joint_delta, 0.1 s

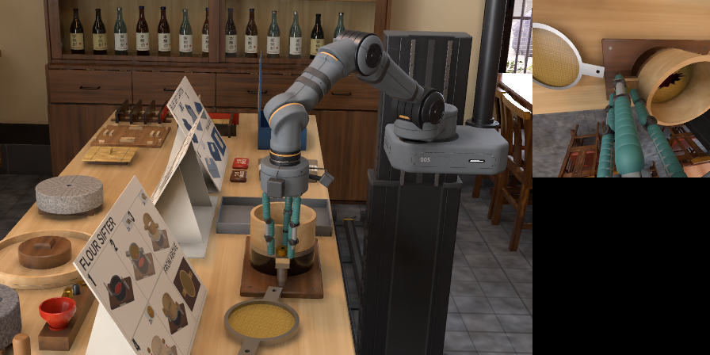R joints 24 21 50 75 -21 67 -16, 510 -383 103, -5 0 -100, -72 -69 3, 35. Torso joints 767. Base. Camera 1997 -396 772, -95 -2 -32, -2 100 2

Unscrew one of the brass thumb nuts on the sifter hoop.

R439578518463489525776500
